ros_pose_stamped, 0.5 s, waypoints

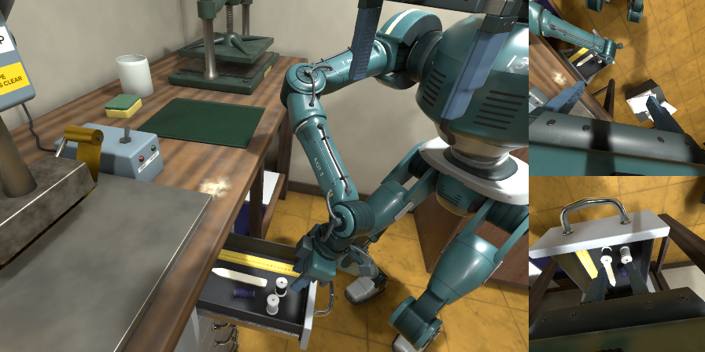R 475 -13 115, 26 -25 -93, 66 75 -2, 36. L 473 85 572, 0 0 -100, 0 100 0, 110. Camera 756 271 672, -43 -68 -59, -86 51 4
right_pose: {position: {x: 0.4754, y: -0.0130, z: 0.1150}, orientation: {x: 0.347, y: 0.920, z: -0.072, w: 0.166}}
right_gripper: {position: 0.0355}
left_pose: {position: {x: 0.4733, y: 0.0848, z: 0.5720}, orientation: {x: -0.001, y: 1.000, z: 0.000, w: 0.000}}
left_gripper: {position: 0.1100}

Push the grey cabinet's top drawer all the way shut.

right_pose: {position: {x: 0.4064, y: 0.0280, z: 0.0901}, orientation: {x: 0.382, y: 0.909, z: -0.066, w: 0.152}}
left_pose: {position: {x: 0.4733, y: 0.0848, z: 0.5718}, orientation: {x: -0.001, y: 1.000, z: 0.000, w: 0.001}}
